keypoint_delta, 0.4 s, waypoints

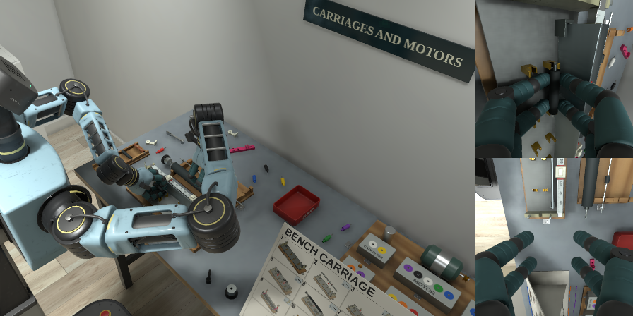R -56 798 803, 0 100 0, 71 0 70, 44, tips 18 -30 131, 19 30 131, -19 30 131, -19 -30 131. L -238 979 948, 47 77 43, 54 -64 55, 8, tips 19 13 130, 19 -11 131, -19 -12 131, -19 12 131. Base. Camera 1039, 2 66 75, 100 -3 0

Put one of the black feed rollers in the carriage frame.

R500500501498500496504501502t500500500i500500500m500500500r500500500 L499497500502498502497503497t500502500i500498500m500498500r500502500 B500500500
